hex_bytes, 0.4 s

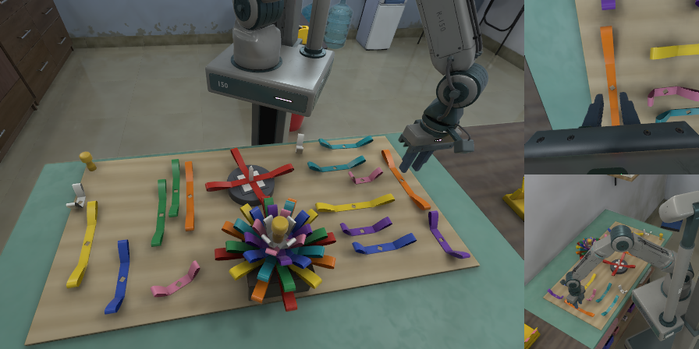R 393 482 483, 0 100 1, -98 0 -19, 26. Base. Camera 545, 3 74 68, 100 -4 0

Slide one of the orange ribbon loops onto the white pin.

7FF80A8B8800800800C44800800800
